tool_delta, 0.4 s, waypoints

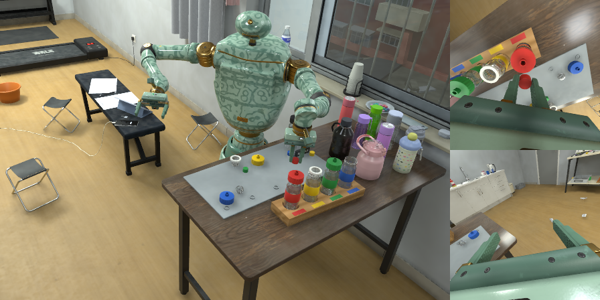R -287 864 1623, -11 30 -95, -99 1 12, 110. L 319 848 1291, -1 100 1, -99 -1 10, 24. Base. Camera 1840, 3 54 84, 100 -6 0

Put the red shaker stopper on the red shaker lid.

R500500500500500500500 L525491520501501500476 B500500500
